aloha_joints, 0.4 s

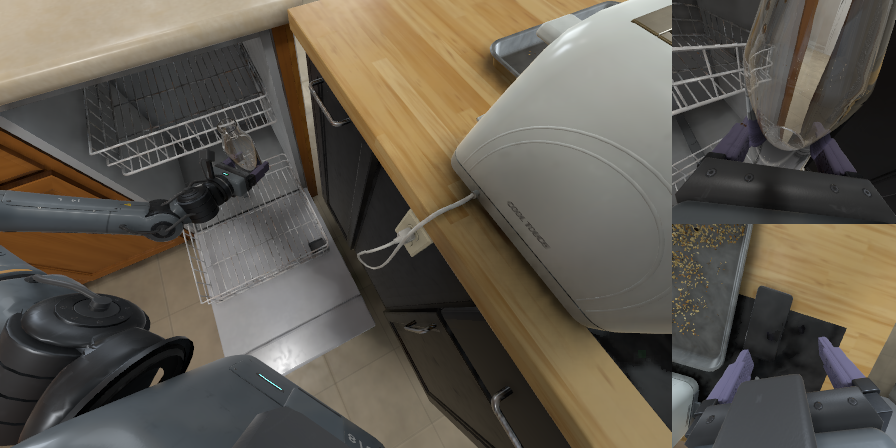R joints 154 2 117 78 73 56 -159, 464 -523 1012, 23 -4 -97, -14 -99 1, 94. L joints 16 97 -71 130 40 -34 -107, 450 440 638, 92 10 -38, 10 -99 -1, 76. Torso joints 161. Base. Camera 209 27 1188, 32 17 -93, 48 -88 0
[0.287, 1.690, -1.232, 2.272, 0.690, -0.602, -1.870, 0.81, 2.690, 0.029, 2.034, 1.358, 1.271, 0.971, -2.779, 1.00, 0.161, 0.000, 0.000, 0.000]

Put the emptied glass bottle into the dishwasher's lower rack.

[0.291, 1.710, -1.222, 2.285, 0.675, -0.606, -1.853, 0.71, 2.702, 0.041, 2.047, 1.334, 1.279, 0.994, -2.757, 1.00, 0.137, 0.000, 0.000, 0.000]
